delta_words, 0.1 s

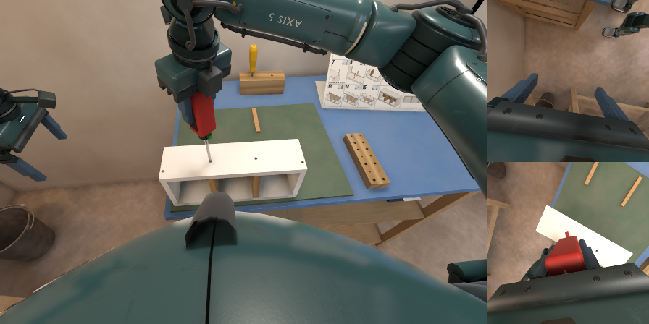R -88 285 333, -14 98 14, 70 0 72, 42. L -444 396 312, 1 100 1, 9 1 -100, 110. Base. Head -6 54. Camera 1406, 0 81 59, 100 0 0

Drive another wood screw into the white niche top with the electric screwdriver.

R right 1 down 13 away 2 cw 1 close 10 L down 1 away 1 tipaway 0 B500500500 E500500
